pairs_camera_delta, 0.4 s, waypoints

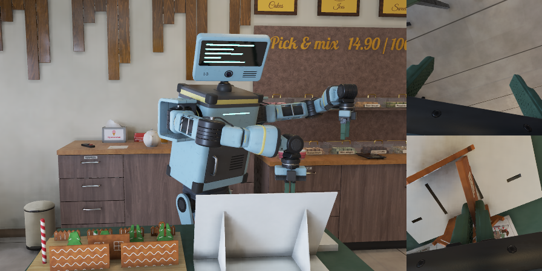R 323 235 1425, 0 99 12, 99 2 -12, 6. L 668 1 1795, -1 99 12, 48 -10 87, 110. Base. Camera 1367, 0 -99 -12

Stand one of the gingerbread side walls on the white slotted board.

R: position x=+0 y=+33 z=+4 rotation rx=+0.0 ry=-10.2 rz=-1.3 grip=+1 | L: position x=+0 y=+0 z=+0 rotation rx=+0.0 ry=+0.7 rz=-0.1 | base forward=-1 left=+0 turn_left=+0.0
